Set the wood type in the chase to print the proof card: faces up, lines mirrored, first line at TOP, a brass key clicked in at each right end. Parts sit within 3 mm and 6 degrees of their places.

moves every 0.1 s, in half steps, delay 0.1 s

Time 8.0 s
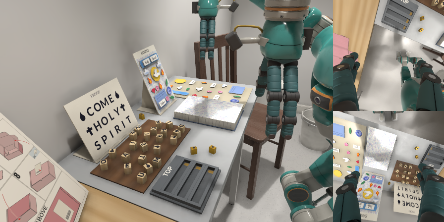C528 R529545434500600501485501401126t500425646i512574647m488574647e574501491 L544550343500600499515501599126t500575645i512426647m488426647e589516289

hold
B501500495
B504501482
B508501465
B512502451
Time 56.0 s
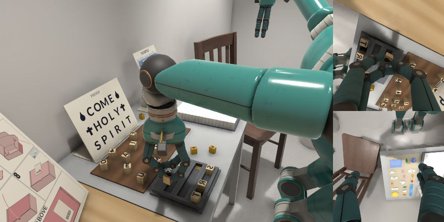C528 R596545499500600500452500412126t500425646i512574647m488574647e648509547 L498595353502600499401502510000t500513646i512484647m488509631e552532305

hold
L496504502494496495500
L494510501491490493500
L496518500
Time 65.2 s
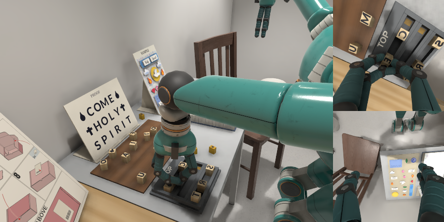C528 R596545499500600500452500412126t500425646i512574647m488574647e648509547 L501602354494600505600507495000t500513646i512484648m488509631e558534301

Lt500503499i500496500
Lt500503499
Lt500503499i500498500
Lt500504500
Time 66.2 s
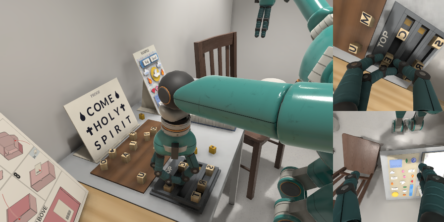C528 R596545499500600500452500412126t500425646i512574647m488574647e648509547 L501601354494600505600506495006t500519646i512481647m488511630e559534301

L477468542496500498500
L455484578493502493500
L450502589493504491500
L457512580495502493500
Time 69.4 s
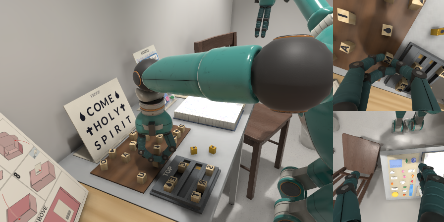C528 R596545499500600500452500412126t500425646i512574647m488574647e648509547 L490600373500600500600500493000t500513646i512484647m488509631e537525319

L505458494
L528468469500504498500
L551482441498508498500
L556498432496510498500
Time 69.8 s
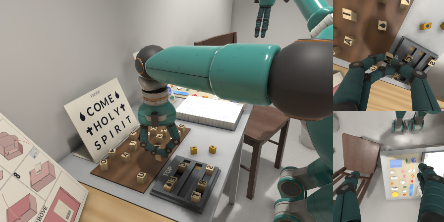C528 R596545499501600500452500412126t500425646i512574647m488574647e648509547 L496594367500600499600500490000t500513646i512484647m488509631e544527311

L549508441496510496500
L530508465e531518475
Le509512491
hold
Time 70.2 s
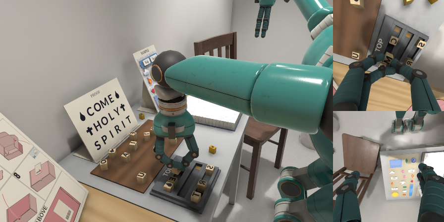C528 R596545499500600500452500412126t500425646i512574647m488574647e648509547 L503595359502600498599498486000t500513646i512484647m488509631e552531305

hold
L500506498504488502500
L500512498507480507500
L500520500506486505500
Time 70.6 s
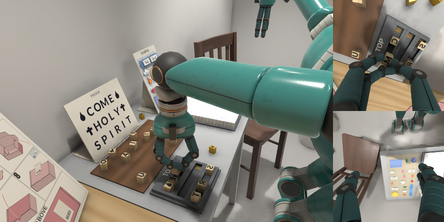C528 R596545499500600500452500412126t500425646i512574647m488574647e648509547 L503596359500600501600500493000t500513646i512484647m488509631e553532304

L500526500
L498528500
L500524500
L500514500
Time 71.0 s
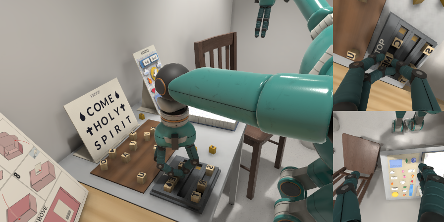C528 R596545499501600500452500412126t500425646i512574647m488574647e648509547 L503601359500600502600501495000t500513646i512484647m488509631e553532304

hold
hold
Lt500504500i500496500
Lt500503499i500497500
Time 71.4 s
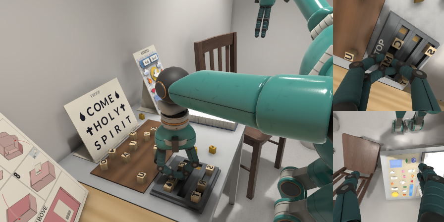C528 R596545499500600500452500412126t500425646i512574647m488574647e648509547 L503602359499600502600501495000t500514646i512484647m488509631e553532304

Lt500503499i500497499
Lt500504499i500497499
Lt500503500i500499500
hold
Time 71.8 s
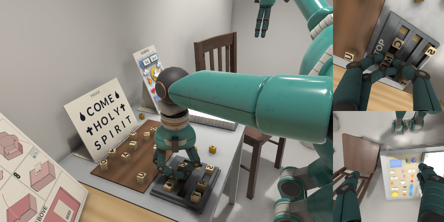C528 R596545499500600500452500412126t500425646i512574647m488574647e648509547 L503602359499600502600501495006t500519645i512480646m488511630e553532304

hold
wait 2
L500480500
L500462504500498500500
L492470519500494500500
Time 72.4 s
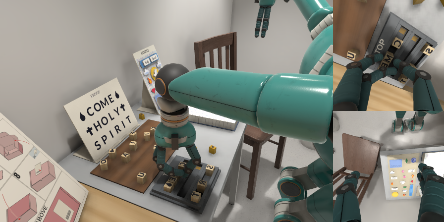C528 R596545499500600500452500412126t500425646i512574647m488574647e648509547 L503598359499600502600501496007t500519645i512481647m488511630e554532304

L482486540498490500500
L471494567498486500500
L465496585498480500500
L462500590498478500500
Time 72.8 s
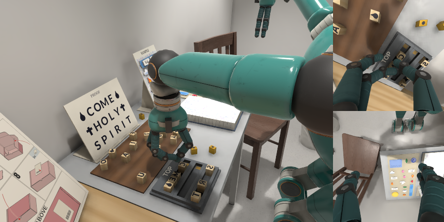C528 R596545499501600500452500412126t500425646i512574647m488574647e648509547 L497596372499600500600501507007t500519645i512481647m488511630e542526314

L462506588500480500500
L470508569500484500500
L481508544500490500500e473484543
L492504521502494500500
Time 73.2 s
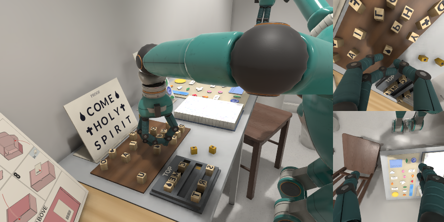C528 R596545499501600500452500412126t500425646i512574647m488574647e648509547 L490597387500600499598500519007t500519645i512481647m488511630e531522328

hold
hold
hold
L500512500
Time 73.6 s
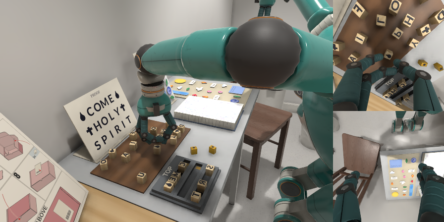C528 R596545499500600500452500412126t500425646i512574647m488574647e648509547 L490597388500600500598500520007t500519645i512481647m488511630e531521328

L502524502
L502528502
L500522500
L500512500
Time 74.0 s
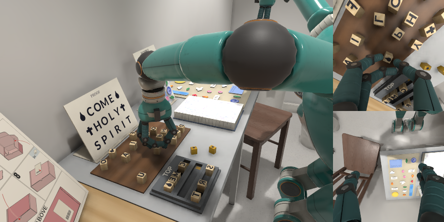C528 R596545499500600500452500412126t500425646i512574647m488574647e648509547 L490602388500600500598500520007t500519645i512481647m488511630e530522329

L500504500
hold
hold
L500500500498498500500t500497501i500504500
hold
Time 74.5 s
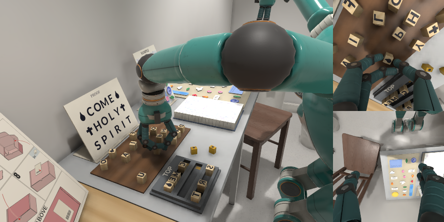C528 R596545499500600500452500412126t500425646i512574647m488574647e648509547 L490603388500600499598500521006t500519645i512481647m488511630e530522329

Lt500496501i500504500
Lt500495500i500505500
Lt500495499i500505499
Li500505499
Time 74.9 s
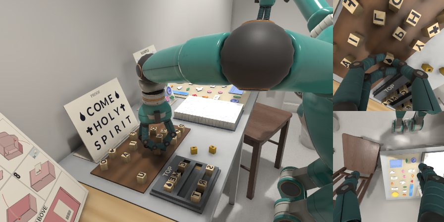C528 R596545499500600500452500412126t500425646i512574647m488574647e648509547 L490603388500600499598500521001t500516647i512485647m488510630e530522329

Lt500493497i500506498
Lt500491496
Lt500491496
Lt500491496
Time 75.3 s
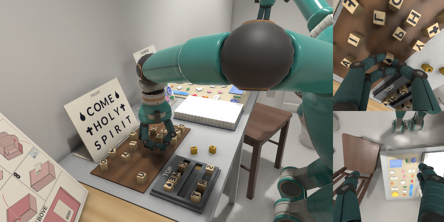C528 R596545499500600500452500412126t500425646i512574647m488574647e648509547 L490603388500600499598500521000t500514646i512485647m488510631e530522329

hold
Lt500492497
L500498500
L500488500
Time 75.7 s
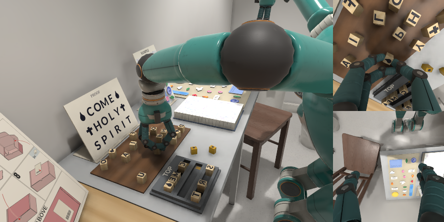C528 R596545499500600500452500412126t500425646i512574647m488574647e648509547 L490603388500600499598500521000t500514645i512485647m488509631e530522329

L500476500
L500464500
L502460498500502500500
L513470487502506502500
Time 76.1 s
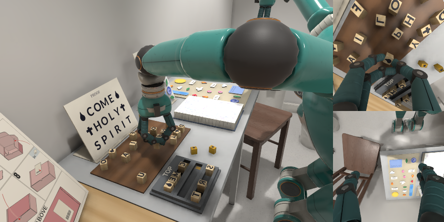C528 R596545499500600500452500412126t500425646i512574647m488574647e648509547 L490596388500600499598500520000t500514645i512485647m488509631e531521328

L527484477502512504500
L542494462499520506500
L556496452501526506500
L560500446503528506500
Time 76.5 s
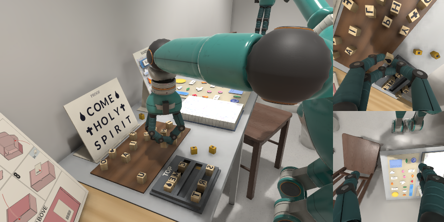C528 R596545499501600500452500412126t500425646i512574647m488574647e648509547 L499593380495600501600505506000t500514645i512485647m488509631e540525317

L558504448501526506500
L545508461502520504500
L529508475502514502500
L515504488
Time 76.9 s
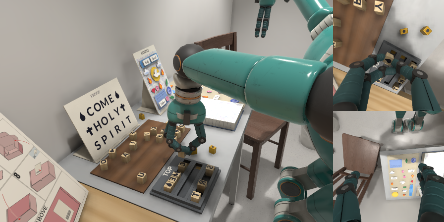C528 R596545499500600500452500412126t500425646i512574647m488574647e648509547 L509594372492600504599509492000t500514645i512485647m488509631e550530307

hold
hold
hold
L500504502500494498500
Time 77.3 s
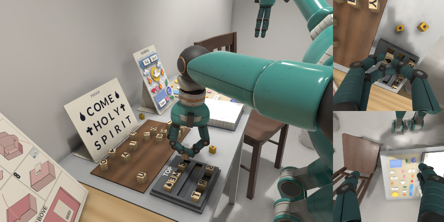C528 R596545499500600500452500412126t500425646i512574647m488574647e648509547 L510595371492600504599509490000t500514645i512485647m488509631e552531305

L500510504500488496500
L498520502500490496500
L498526500
L500526500
